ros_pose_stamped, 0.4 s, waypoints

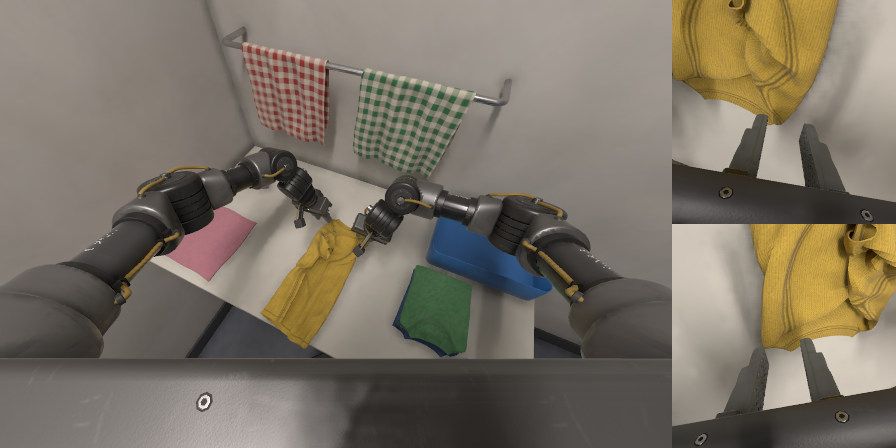R 539 -94 71, 33 10 -94, 32 92 22, 32. L 612 44 72, 13 -32 -94, 46 86 -23, 32. Base. Head 0 56. Camera 122 0 758, 56 0 -83, 0 -100 0
right_pose: {position: {x: 0.5390, y: -0.0942, z: 0.0710}, orientation: {x: 0.181, y: 0.967, z: 0.083, w: 0.157}}
right_gripper: {position: 0.0320}
left_pose: {position: {x: 0.6118, y: 0.0439, z: 0.0715}, orientation: {x: 0.225, y: 0.958, z: -0.143, w: 0.102}}
left_gripper: {position: 0.0320}
base: {forward: 0.0000, left: 0.0000, turn_left: 0.000}
head: {pan: 0.001, tilt: 0.977}

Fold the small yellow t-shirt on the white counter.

right_pose: {position: {x: 0.5396, y: -0.0941, z: 0.0148}, orientation: {x: 0.175, y: 0.971, z: 0.065, w: 0.152}}
left_pose: {position: {x: 0.6092, y: 0.0394, z: 0.0155}, orientation: {x: 0.223, y: 0.960, z: -0.127, w: 0.108}}
